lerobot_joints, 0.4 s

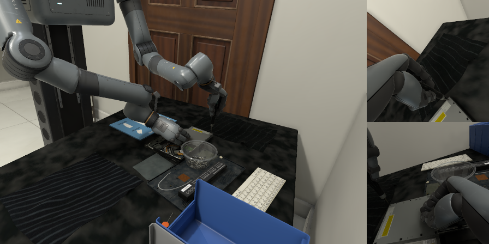R joints 35 12 -80 74 150 43 -27, 473 162 533, 25 74 -63, 95 -32 1, 0, tips 17 38 122, 24 50 125, 6 44 71, -13 40 63. L joints 13 9 -22 82 -25 -101 96, 527 273 620, -7 5 -100, -22 -98 -4, 7, tips 16 -34 123, 24 -57 124, 6 -59 124, -14 -43 56. Torso joints 527. Base. Camera 883 -468 960, -50 74 -44, 81 59 7
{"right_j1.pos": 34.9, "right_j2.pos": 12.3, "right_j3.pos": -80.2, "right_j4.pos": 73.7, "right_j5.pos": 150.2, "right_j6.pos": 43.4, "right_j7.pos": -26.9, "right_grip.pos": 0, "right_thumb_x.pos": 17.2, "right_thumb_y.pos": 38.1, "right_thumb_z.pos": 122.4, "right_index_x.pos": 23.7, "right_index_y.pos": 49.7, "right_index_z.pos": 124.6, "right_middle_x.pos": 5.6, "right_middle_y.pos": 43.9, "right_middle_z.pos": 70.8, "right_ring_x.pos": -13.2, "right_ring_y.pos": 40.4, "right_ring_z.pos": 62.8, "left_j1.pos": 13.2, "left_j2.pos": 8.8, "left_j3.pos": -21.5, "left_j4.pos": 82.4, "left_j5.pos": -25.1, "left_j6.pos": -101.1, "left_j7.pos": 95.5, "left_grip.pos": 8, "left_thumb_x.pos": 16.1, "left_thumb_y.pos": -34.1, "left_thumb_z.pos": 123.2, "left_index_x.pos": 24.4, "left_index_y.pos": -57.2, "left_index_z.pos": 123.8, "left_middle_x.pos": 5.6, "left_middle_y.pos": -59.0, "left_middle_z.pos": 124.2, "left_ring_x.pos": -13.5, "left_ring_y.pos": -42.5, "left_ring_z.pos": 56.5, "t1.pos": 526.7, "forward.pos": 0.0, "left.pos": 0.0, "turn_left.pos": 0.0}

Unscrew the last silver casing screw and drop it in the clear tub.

{"right_j1.pos": 34.9, "right_j2.pos": 12.1, "right_j3.pos": -80.3, "right_j4.pos": 73.1, "right_j5.pos": 149.9, "right_j6.pos": 43.3, "right_j7.pos": -26.8, "right_grip.pos": 0, "right_thumb_x.pos": 15.8, "right_thumb_y.pos": 39.4, "right_thumb_z.pos": 122.1, "right_index_x.pos": 23.7, "right_index_y.pos": 52.4, "right_index_z.pos": 124.5, "right_middle_x.pos": 5.6, "right_middle_y.pos": 43.9, "right_middle_z.pos": 71.5, "right_ring_x.pos": -13.2, "right_ring_y.pos": 40.4, "right_ring_z.pos": 63.1, "left_j1.pos": 9.2, "left_j2.pos": 13.8, "left_j3.pos": -24.4, "left_j4.pos": 89.8, "left_j5.pos": -22.7, "left_j6.pos": -94.5, "left_j7.pos": 83.5, "left_grip.pos": 0, "left_thumb_x.pos": 20.8, "left_thumb_y.pos": -69.1, "left_thumb_z.pos": 106.2, "left_index_x.pos": 23.5, "left_index_y.pos": -38.8, "left_index_z.pos": 115.5, "left_middle_x.pos": 5.6, "left_middle_y.pos": -39.1, "left_middle_z.pos": 113.2, "left_ring_x.pos": -13.4, "left_ring_y.pos": -42.4, "left_ring_z.pos": 56.6, "t1.pos": 526.8, "forward.pos": 0.0, "left.pos": 0.1, "turn_left.pos": 0.0}
